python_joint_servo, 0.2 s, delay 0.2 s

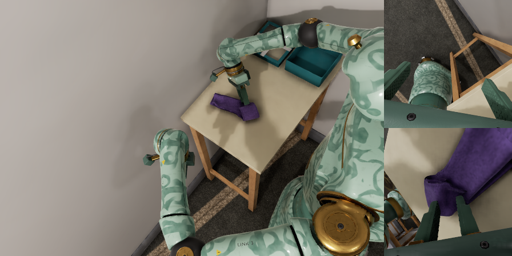R joints 61 30 -68 63 133 -114 13, 454 -184 44, -46 37 -80, 62 -51 -59, 26. L joints 87 41 -87 98 117 -107 115, 491 199 181, 0 0 -100, 41 -91 0, 110. Torso joints 359. Base. Camera 178 423 1161, 33 -33 -89, -87 -47 -15
right.servo_j([1.057, 0.529, -1.189, 1.094, 2.325, -1.992, 0.234])
right.gripper.move(0.026)
left.servo_j([1.525, 0.717, -1.519, 1.712, 2.044, -1.864, 2.007])
left.gripper.move(0.110)
torso.move(0.359)
base.move(0.000, 0.000, 0.000)

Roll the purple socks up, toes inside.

right.servo_j([1.145, 0.559, -1.196, 1.182, 2.299, -2.069, 0.215])
right.gripper.move(0.041)
left.servo_j([1.525, 0.716, -1.519, 1.711, 2.044, -1.864, 2.007])
